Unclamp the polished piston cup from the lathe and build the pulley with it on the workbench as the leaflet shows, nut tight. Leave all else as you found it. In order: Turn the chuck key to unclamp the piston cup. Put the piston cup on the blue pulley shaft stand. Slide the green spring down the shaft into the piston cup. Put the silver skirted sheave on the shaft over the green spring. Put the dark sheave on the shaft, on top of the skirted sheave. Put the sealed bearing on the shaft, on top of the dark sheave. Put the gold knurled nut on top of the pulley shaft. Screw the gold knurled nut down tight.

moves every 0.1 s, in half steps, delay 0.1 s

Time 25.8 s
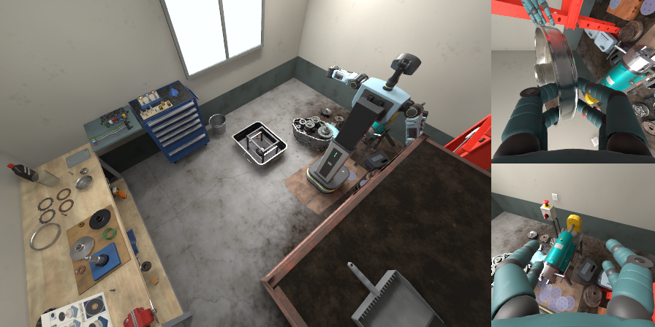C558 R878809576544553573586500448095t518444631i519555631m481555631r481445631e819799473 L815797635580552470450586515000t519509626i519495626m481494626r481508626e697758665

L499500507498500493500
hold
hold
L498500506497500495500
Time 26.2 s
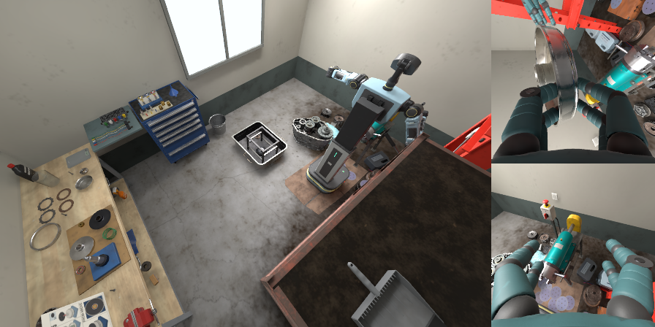C558 R878809576544553572586500448095t518444631i519555631m481555631r481445631e819799474 L816797635581551470451586515000t519509626i519495626m481494626r481508626e697758665

hold
hold
hold
hold
Lt500474481i501528480m501529481r500462459
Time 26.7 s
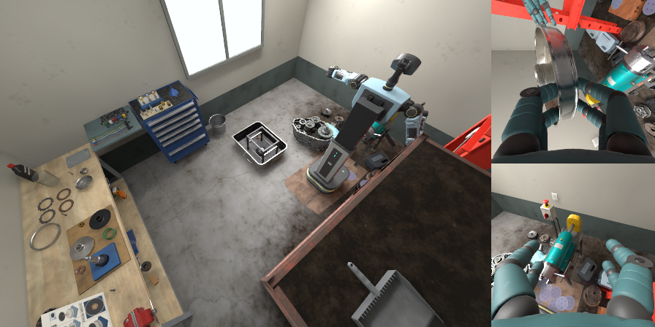C558 R878809576544553572586500448095t518444631i519555631m481555631r481445631e819799473 L815797635581551469451586514000t519509626i519495626m481494626r481508626e696758665

R501502506 L501498508
R499502507
hold
R499504507
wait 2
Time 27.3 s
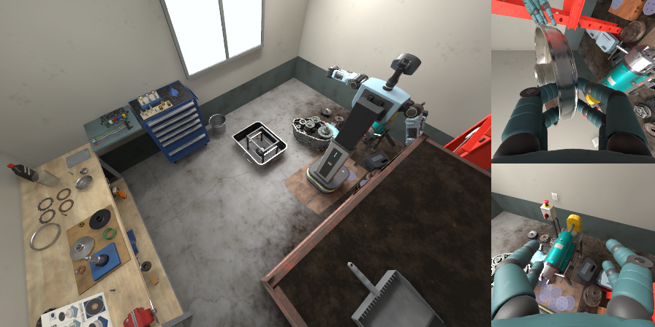C558 R877809577544553572586500448095t518444631i519555631m481555631r481445631e819799474 L816797635581550469452586514000t519509626i519495626m481494626r481508626e697759665

hold
B499501502
B496503510
B491507522
B485510535
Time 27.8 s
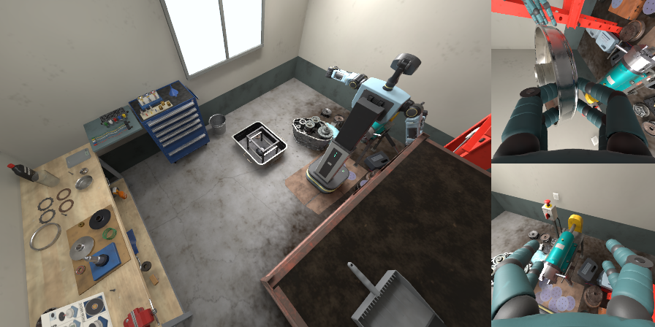C558 R875809581541553574587500451095t518444631i519555631m481555631r481445631e819799476 L812797637581551472451586513000t519509626i519495626m481494626r481508626e691758664

B480514546
B476517556
B472519564
B469520571
